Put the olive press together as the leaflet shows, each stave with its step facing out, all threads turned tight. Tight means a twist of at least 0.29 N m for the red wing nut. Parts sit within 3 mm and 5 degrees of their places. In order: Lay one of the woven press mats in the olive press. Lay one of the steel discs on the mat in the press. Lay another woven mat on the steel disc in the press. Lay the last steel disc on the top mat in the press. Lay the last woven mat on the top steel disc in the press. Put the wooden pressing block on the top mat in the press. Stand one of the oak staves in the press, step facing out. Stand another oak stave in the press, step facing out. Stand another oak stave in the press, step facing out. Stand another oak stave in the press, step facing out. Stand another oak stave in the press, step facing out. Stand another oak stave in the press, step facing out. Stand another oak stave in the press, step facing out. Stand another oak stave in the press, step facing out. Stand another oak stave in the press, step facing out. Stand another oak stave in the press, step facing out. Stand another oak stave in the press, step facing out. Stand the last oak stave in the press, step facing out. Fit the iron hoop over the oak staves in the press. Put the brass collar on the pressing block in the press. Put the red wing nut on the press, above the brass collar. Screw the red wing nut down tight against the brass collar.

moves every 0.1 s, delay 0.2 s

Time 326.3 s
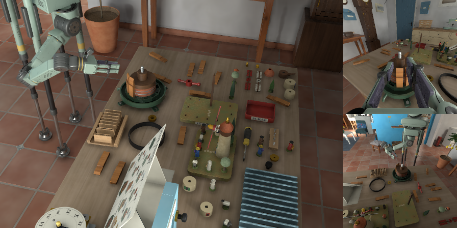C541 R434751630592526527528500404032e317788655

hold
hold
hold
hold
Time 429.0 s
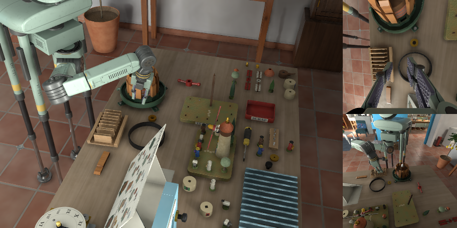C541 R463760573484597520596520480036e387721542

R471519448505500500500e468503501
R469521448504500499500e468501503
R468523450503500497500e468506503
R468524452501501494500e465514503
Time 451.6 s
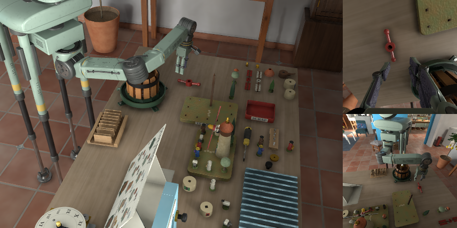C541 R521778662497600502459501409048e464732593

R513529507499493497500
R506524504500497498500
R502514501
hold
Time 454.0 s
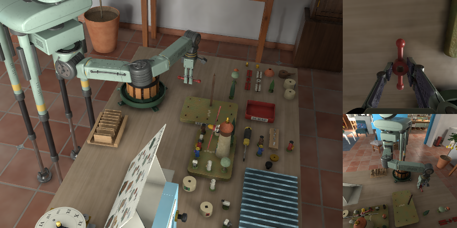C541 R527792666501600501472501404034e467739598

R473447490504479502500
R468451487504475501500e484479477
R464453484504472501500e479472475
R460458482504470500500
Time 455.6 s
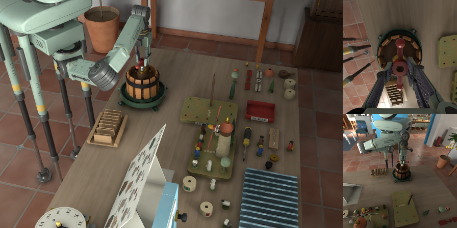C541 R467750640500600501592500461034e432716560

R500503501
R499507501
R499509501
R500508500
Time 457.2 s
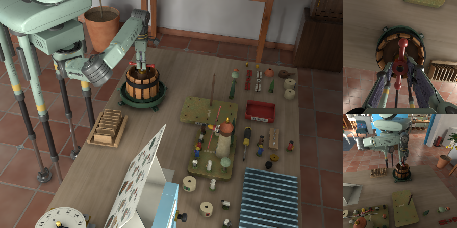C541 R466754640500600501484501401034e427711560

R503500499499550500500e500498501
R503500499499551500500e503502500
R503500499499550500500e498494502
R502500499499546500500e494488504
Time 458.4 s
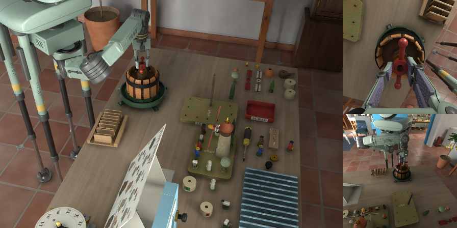C541 R466754640501600500401501488034e426708560

hold
R500498500
R499488500
R495479500500500500460
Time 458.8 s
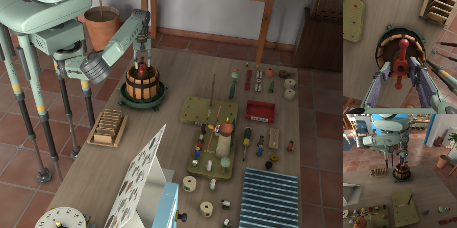C541 R467754640501600500401501488046e426708560

R478483501500500500460
R464496503500500500460
R468515510500498500460e495503496
R484528519500495501465e512505504
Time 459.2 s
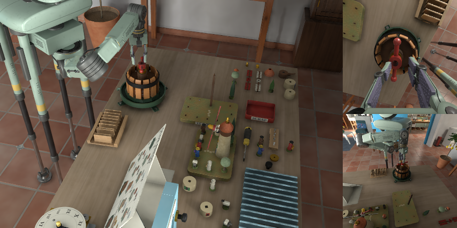C541 R461748640501600500401501488039e423705560

R504527528500492502500e529504515
R523517531500490501500e546514522
R536505523500489500500e545519521
R542502509501489500500
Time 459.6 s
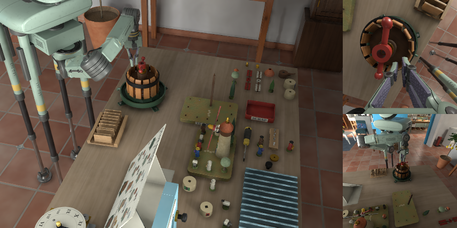C541 R457757649501600499402501480005e427706562

R544501492501489500500
R541500478501488500500
R528500465500489499500
R514500457500489499500e479510477
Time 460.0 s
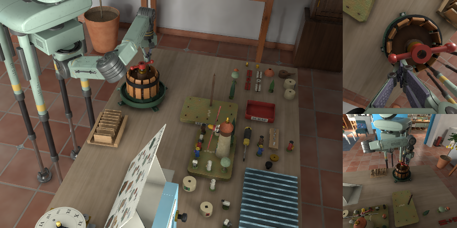C541 R474758651500600500407500464000e440713569

R497500456500489499500
R482499459500489499500
R468499469499489500500
R459500482499489500500e467504480
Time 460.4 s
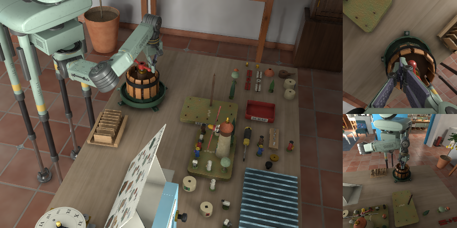C541 R477758631501600500415501447000e429719556

R456500499500489500500e476499489
R458500515500489501500
R466500529500489501500
R479500539500489501500
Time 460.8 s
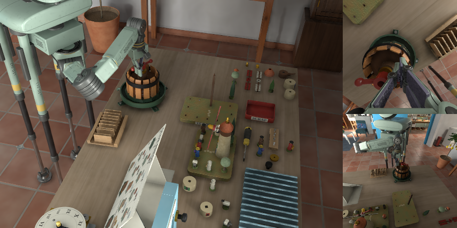C541 R461758628502600500424502435000e420720551

R494500545500488501500
R509500544500489501500e541489531
R525500537500489501500e540495531
R536500527501489500500e534502526
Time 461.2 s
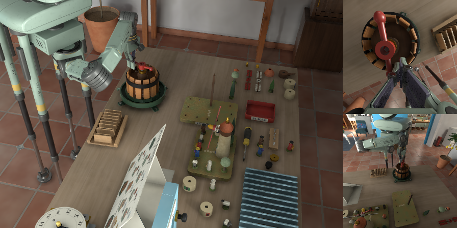C541 R454758644501600500436500423000e427715557

R543500511501489500500
R545500495501489499500
R540500478501489499500
R529500466500489499500
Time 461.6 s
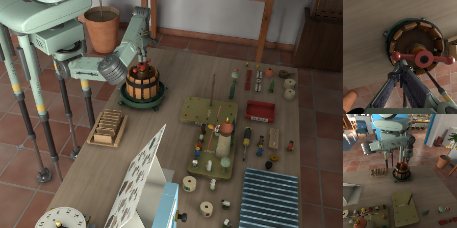C541 R472758652500600500452500412000e443716569

R514500458500489499500e479508478
R500500455500489499500e467501473
R483500459500489499500
R470500466499489499500e459500474
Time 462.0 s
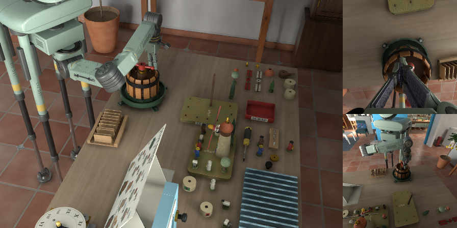C541 R480758638500600501465501406000e439720563

R460500482499489500500e460492481
R455500495500489501500e468494487
R457500513500489501500e487497495
R466500527500489500500e506494505
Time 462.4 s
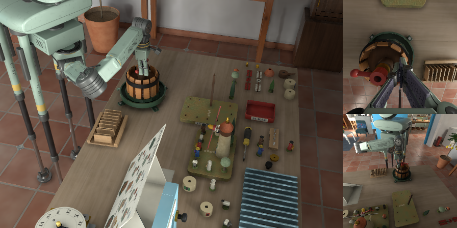C541 R464758627501600501483501401000e419719551

R478500538500489501500e522489515
R490500544500489501500e538492524
R508500544500489501500e546496530
R523500538500489501500e543497531
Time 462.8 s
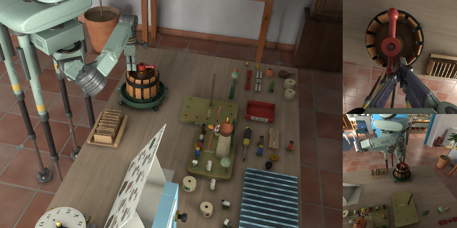C541 R453758639501600500498500400000e422717553

R535500527501489500500
R542500513501489500500
R545500496501489500500e510503508
R542500482500489499500e501506498
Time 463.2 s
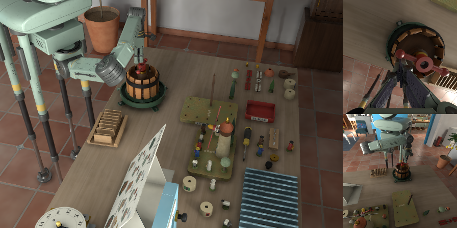C541 R464758653500600500514500401000e439715566

R529500468500489499500
R518500458500489499500
R502500454500489499500e470507472
R486500456500489499500e460499471
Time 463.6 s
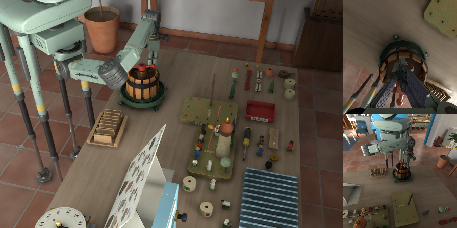C541 R480758642500600501533501406000e440721564

R471500466500489499500e460502473
R460500478500489500500e459497478
R457500495500489500500e465489487
R456499510499489500500
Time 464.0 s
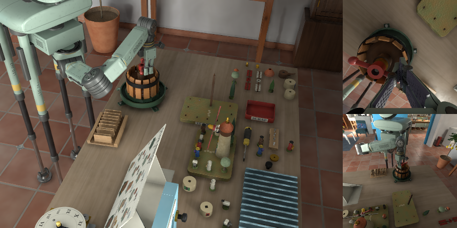C541 R472758628501600501547501411000e427721554

R463499525499489501500
R474500537500489501500
R490500544500489501500e538494522
R504500545500488501500e547496529
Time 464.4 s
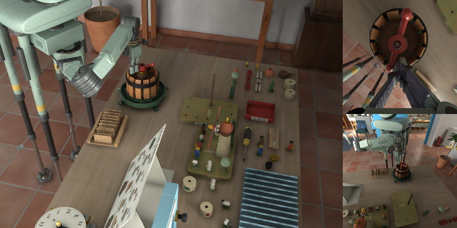C541 R455758633501600501560500420000e418717551

R522500540501489501500e544497531
R534501529501489500500
R541501514501489500500
R544500499500489500500
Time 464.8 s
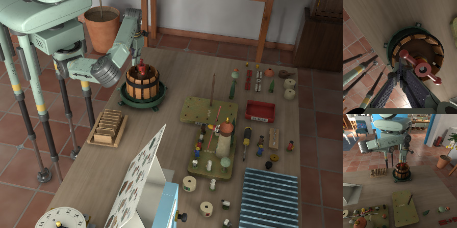C541 R459758651500600500573501432000e435714563

R540500482500489499500e501506498
R533500469501490499500e491508488
R519500459500494499500
R506500457500497499500
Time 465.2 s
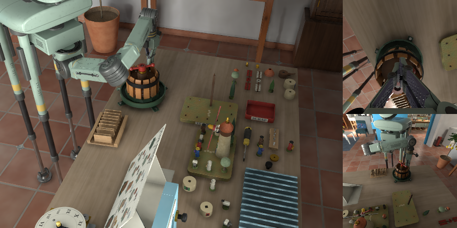C541 R477758649499600501584501445000e442717568

R496500463
R491500474
R493500487
hold
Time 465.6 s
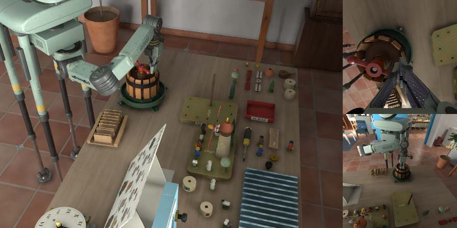C541 R479758632500600501586501449000e434721559

hold
R493500495e489492496
R485500490e477486492
R481499489e476491490
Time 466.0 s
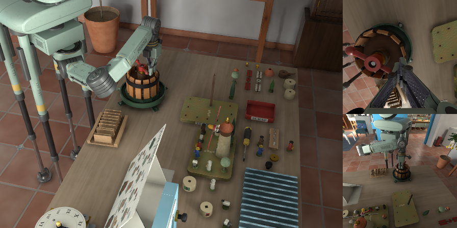C541 R477758629500600501586501449000e429721556

R481499491
R482500494
R483500497
R485500500
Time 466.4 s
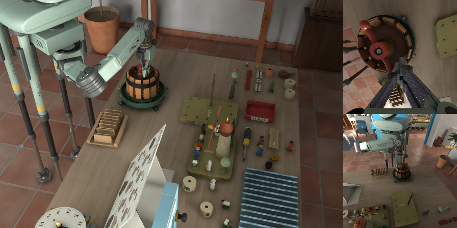C541 R470758626500600501586500449000e422719552

R488500501
R493500501
hold
R499500500
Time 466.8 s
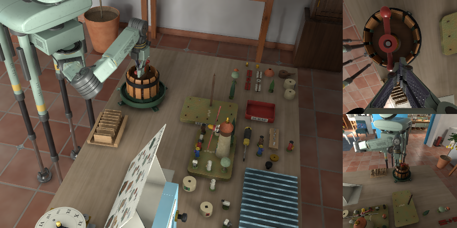C541 R464758625500600501586500449000e418719550

hold
R499500500
R496500502500504500500
R492500503500508500500
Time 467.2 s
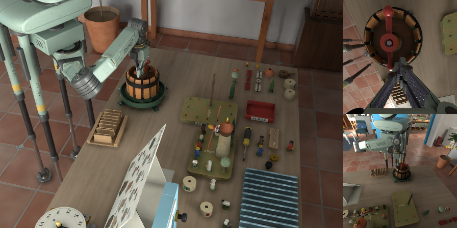C541 R464758625500600501586501449000e418719550

R490500504500509500500
R490500504500508500500
R492500503500505501500
R495500502500502501500
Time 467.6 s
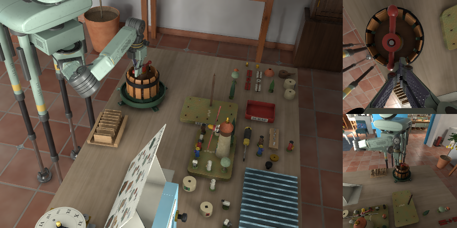C541 R461758626500600501580500440000e416717550

hold
hold
R500498496
R503494492500499501540
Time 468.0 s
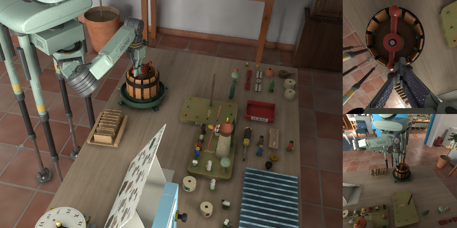C541 R460758627501600501577500437000e415716550

R504483493500500501540
R501473496500500501540
R490470499500500500540
R477472501500500500540
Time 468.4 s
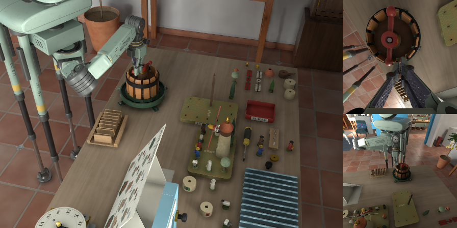C541 R461753624500600501578501437006e414715550

R467476502500500500540
R463481502500500500540
R462483502500500500534
R463484502
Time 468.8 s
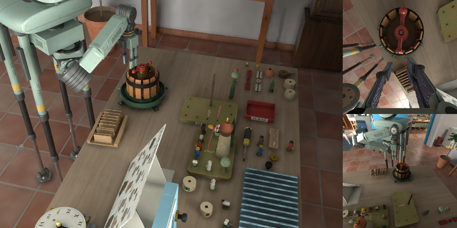C541 R450741625500600501578500437041e408711550

R469487502
R479491502
R489495501
hold
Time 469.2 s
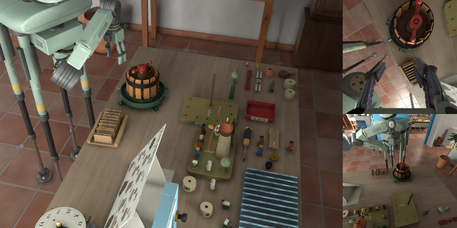C541 R435734625501600501578500437070e399708549

hold
R500500500500500501500
hold
hold
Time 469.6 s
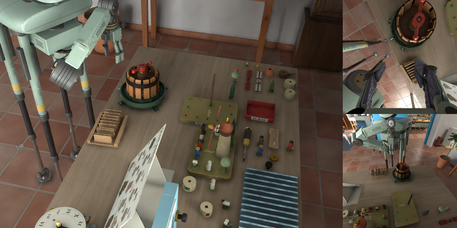C541 R434734625500600501578500437070e399708549

hold
hold
hold
hold
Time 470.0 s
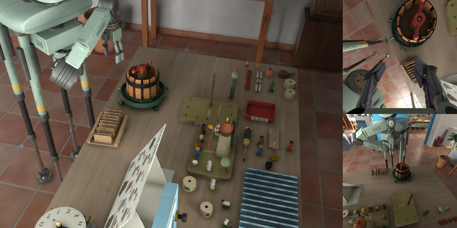C541 R434734625500600501578501437070e399708549

hold
hold
hold
hold
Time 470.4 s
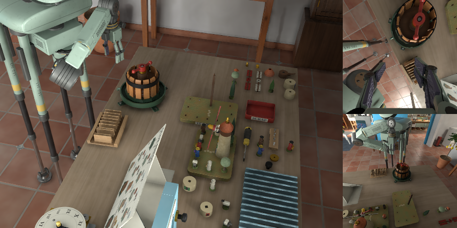C541 R434734625500600501578501437070e399708549

done
